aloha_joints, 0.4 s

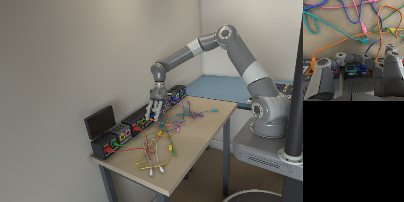R joints 36 43 52 92 -43 71 -99, 638 54 44, -3 20 -98, -15 97 21, 0, tips 0 -9 158, 30 103 174, 0 7 161, -30 96 176. Torso joints 606. Base. Camera -143 940 653, 63 -67 -40, -76 -64 -13
[0.629, 0.745, 0.910, 1.607, -0.758, 1.246, -1.727, 0.00, 0.000, -0.009, 0.158, 0.030, 0.103, 0.174, 0.000, 0.007, 0.161, -0.030, 0.096, 0.176, 0.606, 0.000, 0.000, 0.000]

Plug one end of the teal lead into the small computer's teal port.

[0.625, 0.749, 0.906, 1.600, -0.761, 1.249, -1.728, 0.00, 0.000, 0.006, 0.147, 0.030, 0.108, 0.170, 0.000, -0.020, 0.142, -0.030, 0.095, 0.176, 0.606, 0.000, 0.000, 0.000]
